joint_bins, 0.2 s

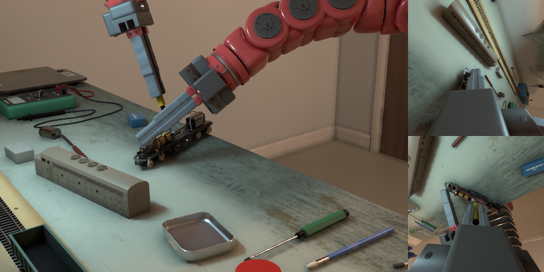R joints 36 34 -15 -12 22 -22 25, 595 -251 949, -15 27 -95, -71 -70 -8, 10. L joints -26 9 -11 15 -49 -13 108, 655 -185 899, 79 -23 -57, 43 -45 78, 0. Torso joints 826. Camera 991 448 1140, -54 -78 -32, -82 58 -3

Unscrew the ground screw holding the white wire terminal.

133 128 125 128 132 128 170 2 129 128 128 128 129 128 126 0 127
